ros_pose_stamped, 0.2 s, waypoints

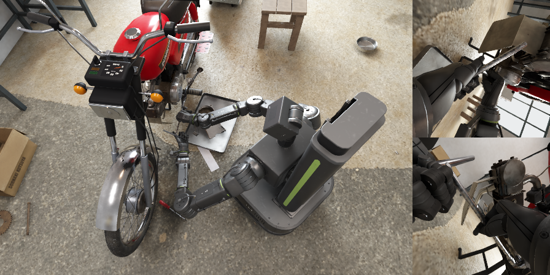R 652 175 238, 62 12 -78, 63 51 58, 0, tips 9 46 98, 18 23 95, 5 38 50, -8 36 47, -18 35 43. L 560 201 271, 45 -70 56, -71 10 70, 0, tips 54 -81 67, 19 -38 55, 4 -40 53, -11 -37 46, -25 -38 44. Base. Camera -158 516 1551, 40 -26 -88, -65 -76 -7
right_pose: {position: {x: 0.6523, y: 0.1748, z: 0.2377}, orientation: {x: 0.447, y: 0.830, z: 0.210, w: 0.260}}
right_gripper: {position: 0.0000}
right_thumb: {thumb_x: 0.0087, thumb_y: 0.0460, thumb_z: 0.0980}
right_index: {index_x: 0.0178, index_y: 0.0234, index_z: 0.0955}
right_middle: {middle_x: 0.0052, middle_y: 0.0383, middle_z: 0.0495}
right_ring: {ring_x: -0.0084, ring_y: 0.0358, ring_z: 0.0473}
right_little: {little_x: -0.0183, little_y: 0.0347, little_z: 0.0429}
left_pose: {position: {x: 0.5603, y: 0.2009, z: 0.2706}, orientation: {x: 0.470, y: -0.001, z: 0.478, w: 0.742}}
left_gripper: {position: 0.0000}
left_thumb: {thumb_x: 0.0536, thumb_y: -0.0812, thumb_z: 0.0668}
left_index: {index_x: 0.0187, index_y: -0.0379, index_z: 0.0546}
left_middle: {middle_x: 0.0040, middle_y: -0.0404, middle_z: 0.0527}
left_ring: {ring_x: -0.0109, ring_y: -0.0374, ring_z: 0.0460}
left_little: {little_x: -0.0248, little_y: -0.0382, little_z: 0.0442}
base: {forward: 0.0000, left: 0.0000, turn_left: 0.000}

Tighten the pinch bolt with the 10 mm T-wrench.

right_pose: {position: {x: 0.6523, y: 0.1755, z: 0.2365}, orientation: {x: 0.439, y: 0.834, z: 0.215, w: 0.257}}
right_thumb: {thumb_x: 0.0169, thumb_y: 0.0796, thumb_z: 0.0704}
right_index: {index_x: 0.0227, index_y: 0.0054, index_z: 0.0776}
right_middle: {middle_x: 0.0059, middle_y: 0.0376, middle_z: 0.0524}
right_ring: {ring_x: -0.0085, ring_y: 0.0359, ring_z: 0.0480}
right_little: {little_x: -0.0181, little_y: 0.0347, little_z: 0.0429}
left_pose: {position: {x: 0.5584, y: 0.2031, z: 0.2719}, orientation: {x: 0.467, y: 0.016, z: 0.475, w: 0.746}}
left_thumb: {thumb_x: 0.0537, thumb_y: -0.0805, thumb_z: 0.0673}
left_index: {index_x: 0.0187, index_y: -0.0392, index_z: 0.0510}
left_middle: {middle_x: 0.0042, middle_y: -0.0420, middle_z: 0.0494}
left_ring: {ring_x: -0.0109, ring_y: -0.0384, ring_z: 0.0430}
left_little: {little_x: -0.0250, little_y: -0.0387, little_z: 0.0441}
